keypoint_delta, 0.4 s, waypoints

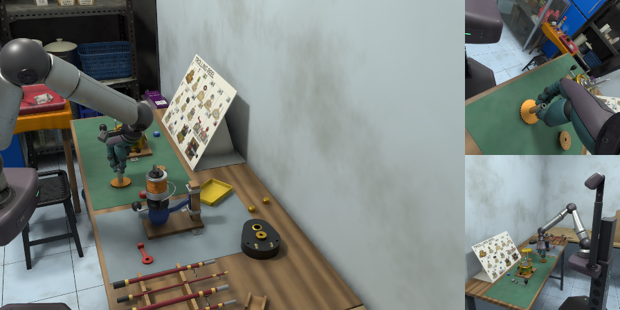R -328 736 1243, 1 100 0, -69 1 72, 6, tips 15 36 124, 24 56 126, 6 57 126, -10 41 59, -21 40 53. Base. Camera 794, 1 48 88, 100 -3 0

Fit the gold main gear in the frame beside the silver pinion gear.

R500430530493500502507500498t502517494i497490496m500492497r500501498l500501498 B500501500
